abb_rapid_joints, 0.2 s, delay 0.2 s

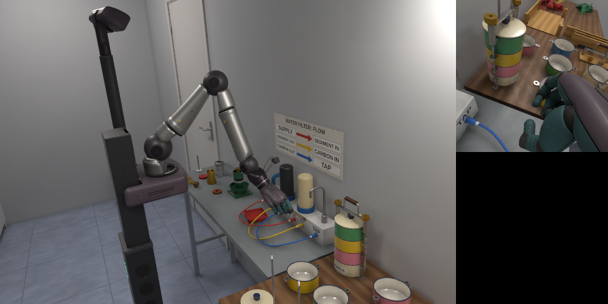R joints 20 48 -15 115 35 -22 35, 463 -315 1014, 40 0 -92, 0 -100 0, 10, tips 17 29 107, 17 65 108, 6 43 74, -10 40 66, -22 39 59. Torso joints 873. Base. Camera -213 -1380 1701, 37 87 -32, 91 -41 -9
MoveAbsJ [20.0,47.7,-15.4,114.8,34.6,-21.5,34.9], vmax, fine, tool0;
g_MoveTo 10.1;
Set_thumb [17.3,29.3,106.7];
Set_index [17.4,65.4,107.8];
Set_middle [6.0,43.3,74.0];
Set_ring [-10.2,40.5,66.2];
Set_little [-21.6,39.1,59.5];
Set_torso [872.8];
Set_base [0.0,0.0,0.0];

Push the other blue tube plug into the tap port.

MoveAbsJ [20.7,45.7,-15.3,116.4,33.6,-21.5,34.9], vmax, fine, tool0;
g_MoveTo 10.2;
Set_thumb [17.5,28.5,106.5];
Set_index [17.3,65.5,107.8];
Set_middle [5.7,43.6,73.8];
Set_little [-21.2,39.2,59.3];
Set_base [0.1,0.0,0.0];
